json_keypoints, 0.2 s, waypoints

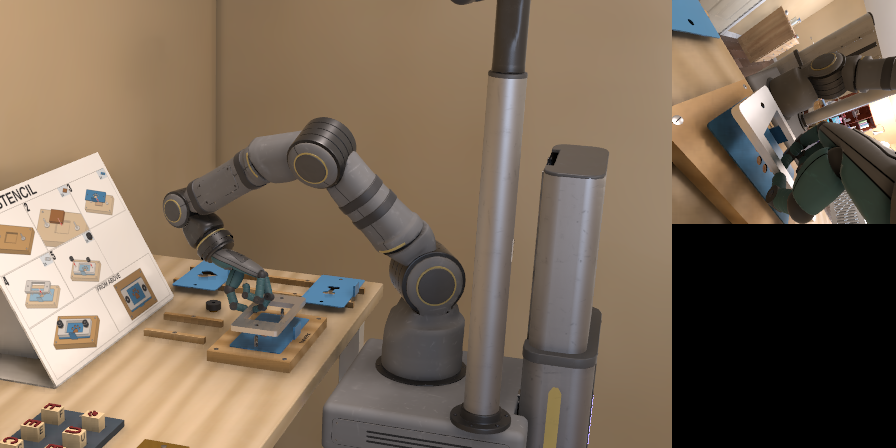R 352 14 899, -16 29 -94, -98 5 19, 1, tips 14 29 90, 16 47 92, 6 37 53. Base. Camera -216 1600 1549, 25 -93 -28, -96 -27 4
{"arm": {"points": [371.6, -20.9, 1011.5, 362.0, 13.9, 896.6, 341.5, 14.9, 900.5], "thumb": [14.0, 28.7, 90.3], "index": [16.0, 46.9, 92.0], "middle": [5.6, 37.4, 53.1]}, "base": [0.0, 0.0, 0.000]}

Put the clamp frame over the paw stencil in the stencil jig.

{"arm": {"points": [372.1, -21.3, 1010.5, 361.5, 13.9, 895.8, 341.9, 14.8, 899.6], "thumb": [16.8, 43.7, 82.2], "index": [18.7, 32.0, 80.6], "middle": [5.6, 37.0, 53.3]}, "base": [-0.1, 0.0, 0.000]}
